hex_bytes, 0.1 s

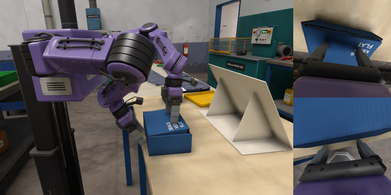R -36 390 688, 54 84 4, 9 0 -100, 88. L 90 308 702, -6 100 -1, 11 0 -99, 88. Base. Camera 413, -1 31 95, 100 4 0

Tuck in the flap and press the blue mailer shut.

8008008008008008000F48078018318008008000FE800800800
